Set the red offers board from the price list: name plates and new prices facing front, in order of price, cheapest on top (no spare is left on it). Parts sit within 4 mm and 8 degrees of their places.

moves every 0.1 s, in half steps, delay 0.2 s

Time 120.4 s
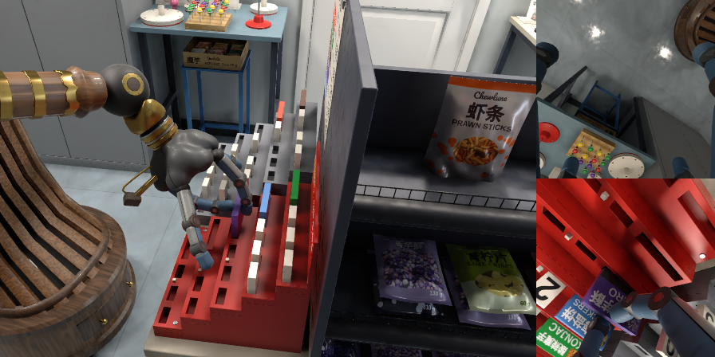C539 R488638392558581491509504599196t500358658i489500660m500640660r469500685e365553339 L450568613500600500472500404196t500610679i610500679m500390679r390500679e445508510

R497508497506500498500
R497508499504500499500
hold
hold
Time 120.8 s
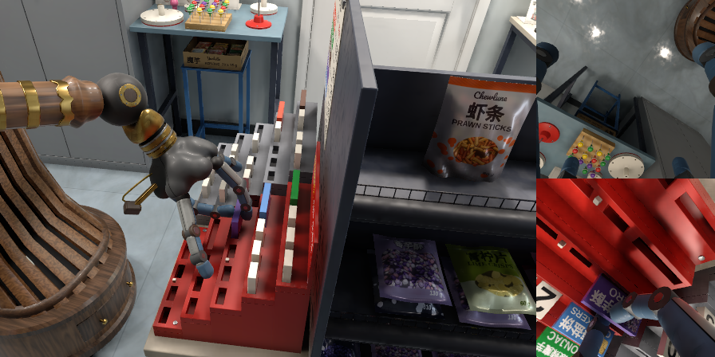C539 R488641391559581495509499600196t500358658i489500659m500640660r469500685e363555338 L450568613500600500472500404196t500610679i610500679m500390679r390500679e445508510

hold
Ri501500500r496500500
hold
Rr496500500
Ri500500501r496500500
Ri500500501r496500500
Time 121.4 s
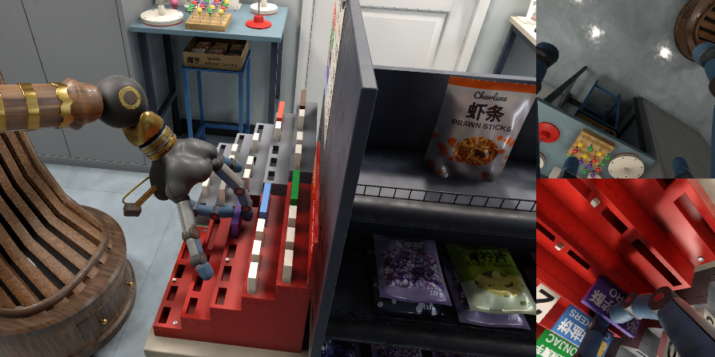C539 R488641391559581495509499600196t500358658i489500659m500640660r466500685e363555338 L450568613500600500472500404196t500610679i610500679m500390679r390500679e445508510

Rr496500500
Rr496500499
Rr496500499
Rr496500499
